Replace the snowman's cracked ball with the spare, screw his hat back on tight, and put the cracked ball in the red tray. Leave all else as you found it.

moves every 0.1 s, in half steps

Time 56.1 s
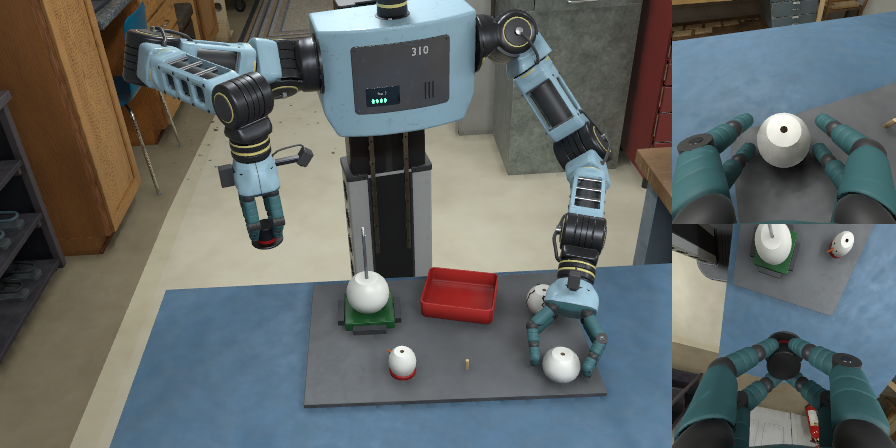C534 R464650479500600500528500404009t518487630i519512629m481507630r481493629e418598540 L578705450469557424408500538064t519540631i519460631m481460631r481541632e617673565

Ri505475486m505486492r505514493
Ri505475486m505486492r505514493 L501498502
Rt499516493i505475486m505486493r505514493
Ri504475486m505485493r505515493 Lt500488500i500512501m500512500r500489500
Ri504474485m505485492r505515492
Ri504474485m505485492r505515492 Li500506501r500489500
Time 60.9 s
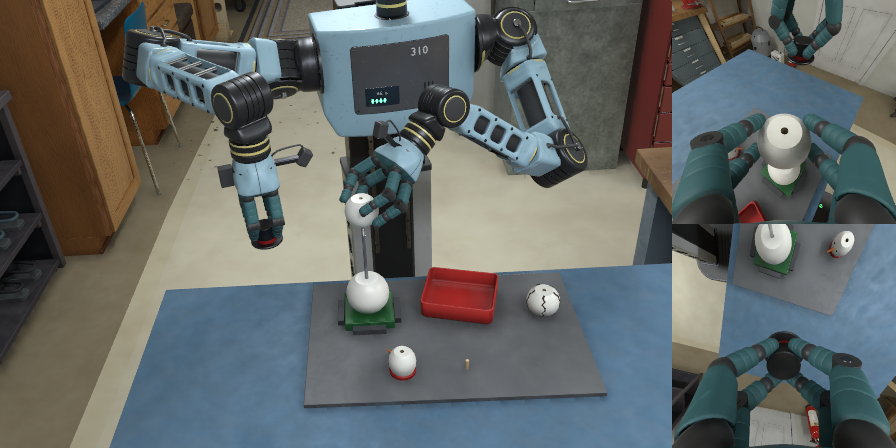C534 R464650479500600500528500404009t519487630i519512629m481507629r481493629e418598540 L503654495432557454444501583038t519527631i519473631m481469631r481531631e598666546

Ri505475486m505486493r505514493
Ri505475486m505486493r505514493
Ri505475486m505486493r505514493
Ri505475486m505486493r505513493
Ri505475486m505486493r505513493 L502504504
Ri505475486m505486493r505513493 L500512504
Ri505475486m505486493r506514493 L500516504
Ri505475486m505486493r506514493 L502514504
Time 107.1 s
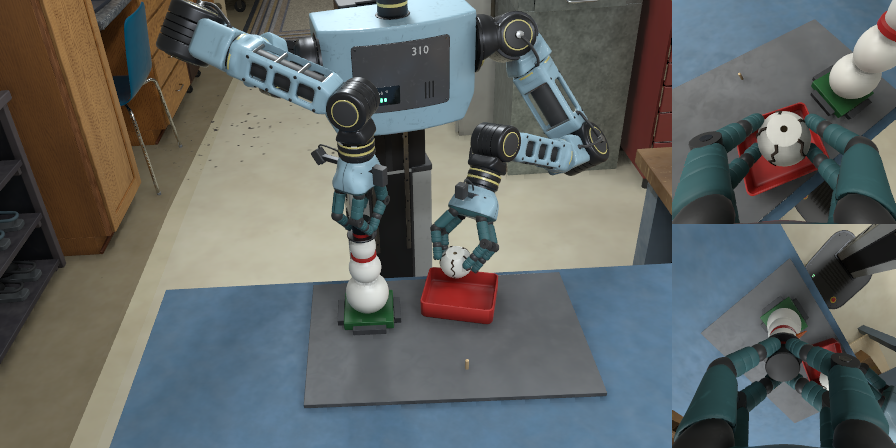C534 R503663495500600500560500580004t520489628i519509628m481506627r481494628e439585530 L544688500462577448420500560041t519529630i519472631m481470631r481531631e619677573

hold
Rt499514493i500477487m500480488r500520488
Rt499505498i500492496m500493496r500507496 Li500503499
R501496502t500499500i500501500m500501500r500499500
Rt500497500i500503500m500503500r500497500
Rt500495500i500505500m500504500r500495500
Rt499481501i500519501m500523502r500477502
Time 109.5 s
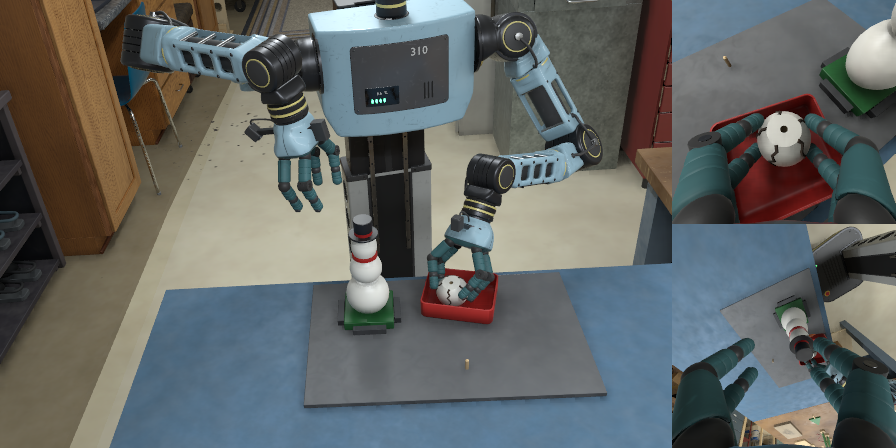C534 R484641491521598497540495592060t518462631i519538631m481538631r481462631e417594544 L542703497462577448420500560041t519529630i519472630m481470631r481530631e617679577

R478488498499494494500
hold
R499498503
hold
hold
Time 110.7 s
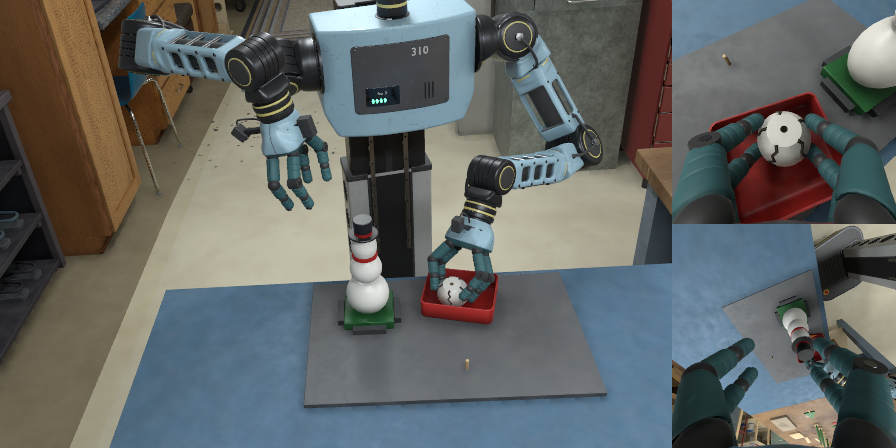C534 R482640490524597497537494593060t518462631i519538631m481538631r481462631e415595546 L542703497462577448420500560041t519529630i519472630m481470631r481530631e617679577

hold
Lt500499500i500503500m500505499r500495499
Li500501500m500502500r500498500
Lt500501500i500499500m500499500r500501500
Lt500503500i500497500m500497500r500503500
Lt500506500i500495500m500495500r500505500
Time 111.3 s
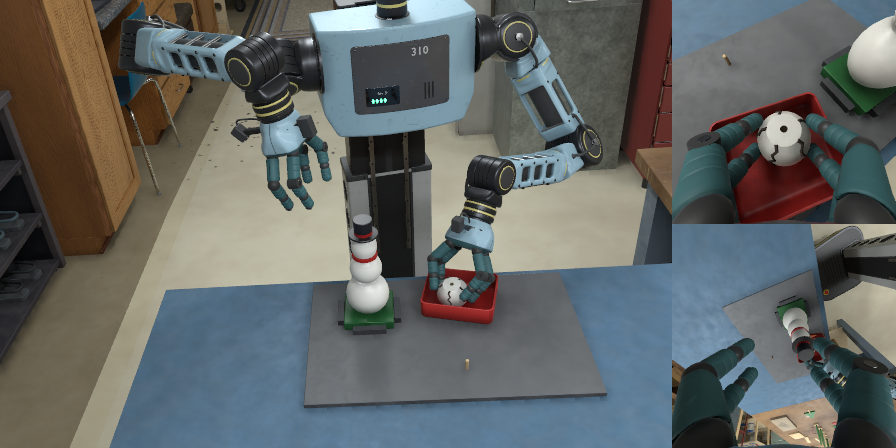C534 R482640490524597497537494593060t518462631i519538631m481538631r481462631e415595546 L542703497462577448420500560045t519531630i519470630m481468631r481532631e617679577

Lt500505500
hold
Li500497500
Lt500501500
hold
L502496504
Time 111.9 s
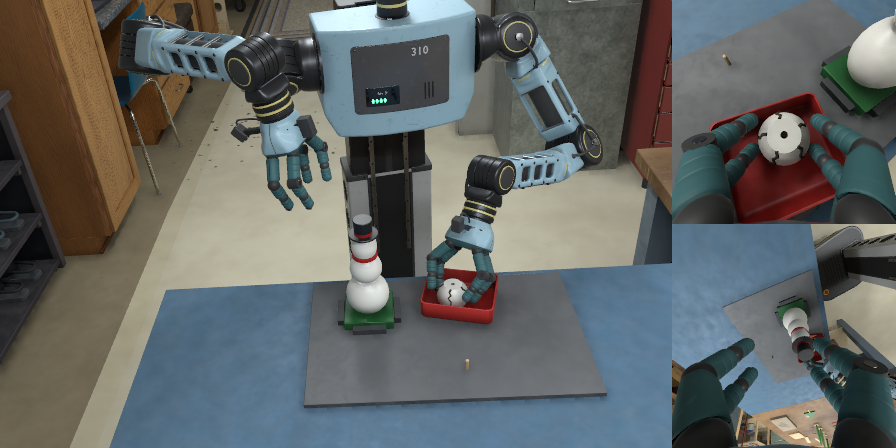C534 R482640490524597497537494593060t518462631i519538631m481538631r481462631e415595546 L542703497462577448420500560054t519535630i519465630m481465631r481536631e617679577

L508484511i500499501
L516470521t500501501
L524450532e523490513
L528432539e527486513
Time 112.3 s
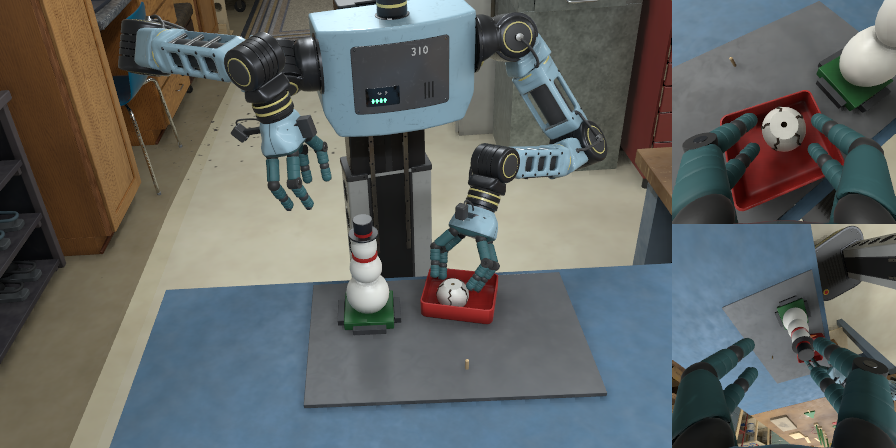C534 R482640490524597497537494593060t518462631i519538631m481538631r481462631e415595546 L545697501462576448420500560056t519536631i519464631m481465631r481536631e619678578

L529412537497500504500e527484504
L524400532494500506500e525482496
L521406530489500508500e526484506
L520424528483500511500
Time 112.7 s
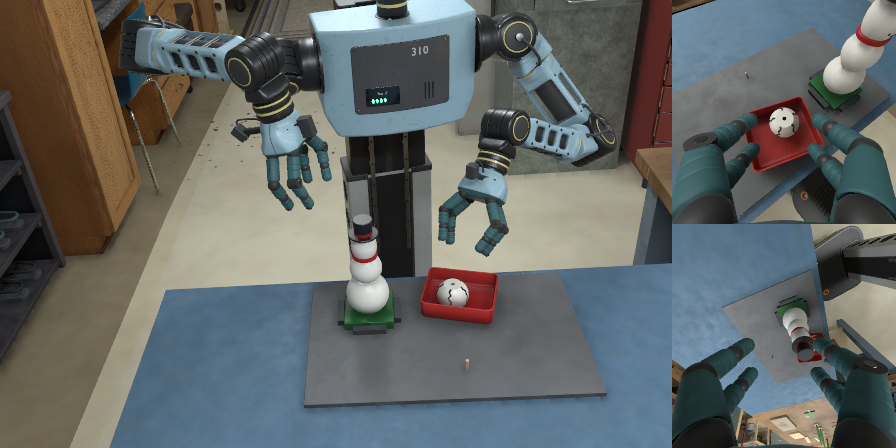C534 R482640490524597497537494593060t518462631i519538631m481538631r481462631e415595546 L549681506459572444420500559056t519536631i519464631m481464631r481536631e624675579

L517450523486500512500
L513474516490500510500
L507490510494500506500
hold
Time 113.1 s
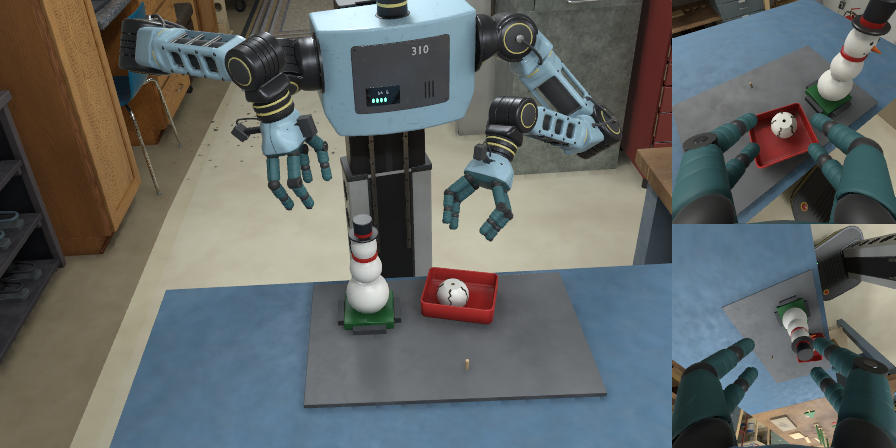C534 R482640490524597497537494593060t518462631i519538631m481538631r481462631e415595546 L551676508456567440420500559056t519536631i519464631m481464631r481536631e628673584

hold
hold
hold
hold
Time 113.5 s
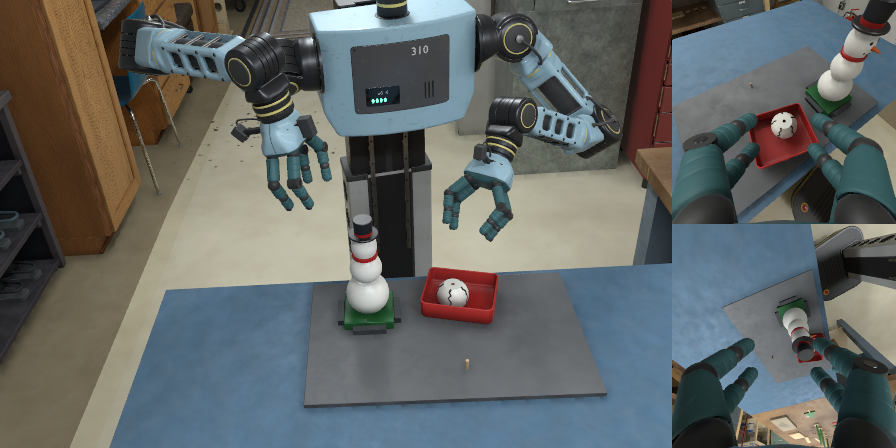C534 R482640490524597497537494593060t518462631i519538631m481538631r481462631e415595546 L551676508456566440420500559056t519536631i519464631m481464631r481536631e629673585

hold
hold
hold
hold
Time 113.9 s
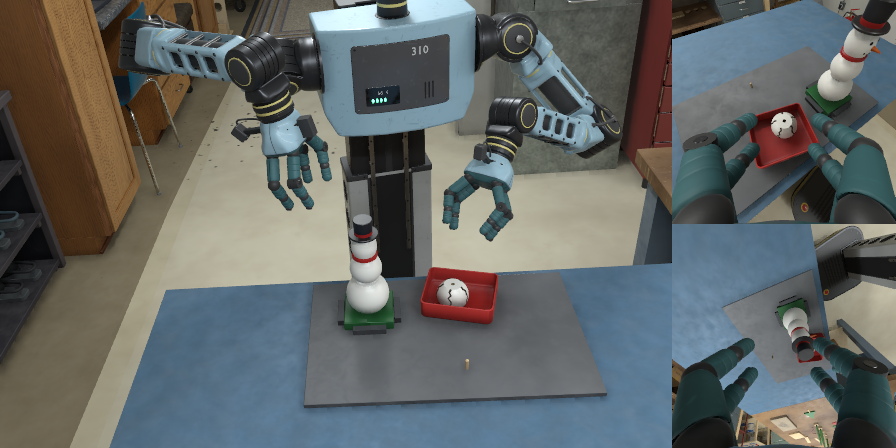C534 R482640490524597497537494593060t518462631i519538631m481538631r481462631e415595546 L551676508456566440420500559056t519536631i519464631m481464631r481536631e629673585

done
